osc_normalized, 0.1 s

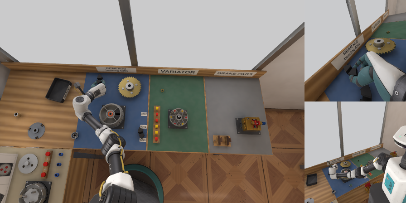R 455 -668 48, 49 -62 -62, -78 -62 0, 13, tips 15 26 124, 15 65 125, 7 44 67, -10 40 59, -21 39 54. Base. Camera -35 -345 1074, 11 -30 -95, -93 -38 1

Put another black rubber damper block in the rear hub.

[-0.055, 0.076, 0.085, 0.004, -0.002, 0.005, 1.00, 0.000, 0.000, 0.000, 0.000, 0.000, 0.000, 0.000, 0.000, -0.006, 0.000, 0.000, 0.000, -0.002, 0.006, -0.008, 0.000, 0.000, 0.000]
